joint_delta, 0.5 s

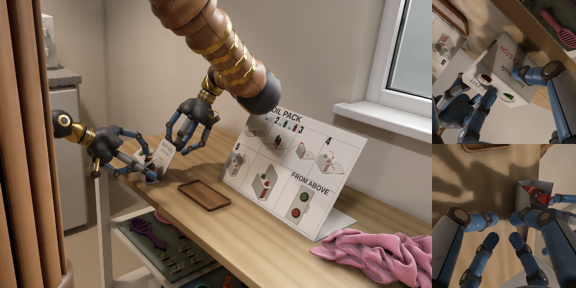R joints 37 50 -77 72 79 -95 -59, 650 -134 90, -37 37 -85, 7 93 37, 32, tips 0 -26 179, 25 0 178, 0 26 179, -25 0 179. L joints -22 -18 2 114 30 -45 -35, 547 -35 70, 60 -59 -54, -39 38 -84, 42, tips 0 30 179, 146 0 157, 0 -31 179, -146 0 157. Torso joints 442. Base. Camera -530 -529 603, 91 20 -37, 24 -97 6

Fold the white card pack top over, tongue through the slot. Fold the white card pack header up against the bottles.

R502497500510501497508501t500500500i500500500m500500500r500500500 L503514493505462457530499i500500500m500500501r500500500 B500500500
